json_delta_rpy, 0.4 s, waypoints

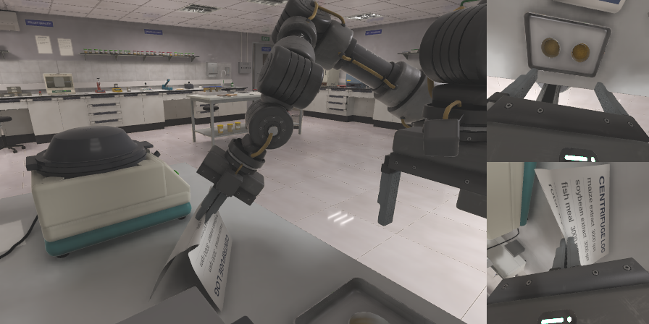R 607 -396 124, 46 -32 -83, -68 47 -56, 2. L 450 -83 192, 0 0 -100, 0 -100 0, 110. Camera 791 44 377, -50 -81 -30, -85 53 -1

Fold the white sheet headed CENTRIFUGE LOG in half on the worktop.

{"right": {"position": {"x": 3.8, "y": -2.1, "z": 20.6}, "rotation": {"roll": -7.1, "pitch": -10.4, "yaw": 12.4}, "grip": 0.03}}
